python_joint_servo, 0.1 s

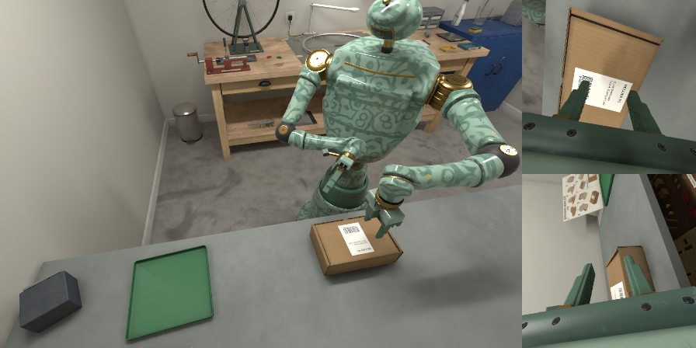R joints 53 10 -94 112 24 -137 34, 447 3 136, 96 -8 -26, -28 -26 -92, 44. L joints 88 34 -85 85 118 -110 43, 534 187 147, 1 1 -100, 69 73 2, 55. Torso joints 373. Base. Camera 1071 130 824, -58 -39 -72, -54 84 -3
right.servo_j([0.931, 0.172, -1.636, 1.961, 0.415, -2.398, 0.595])
right.gripper.move(0.044)
left.servo_j([1.530, 0.588, -1.485, 1.482, 2.058, -1.913, 0.746])
left.gripper.move(0.055)
torso.move(0.373)
base.move(0.000, 0.000, 0.000)

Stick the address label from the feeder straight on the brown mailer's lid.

left.servo_j([1.593, 0.741, -1.496, 1.638, 2.154, -1.959, 0.837])
left.gripper.move(0.071)
